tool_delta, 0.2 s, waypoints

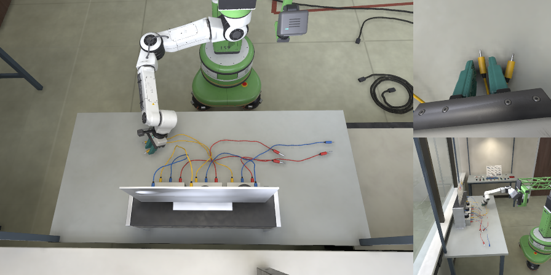R -318 1164 437, -49 82 -29, -51 0 86, 24. Base. Camera 1181, -4 92 39, 100 4 0

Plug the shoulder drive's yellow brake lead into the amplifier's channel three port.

R499500501500500500476 B500500500
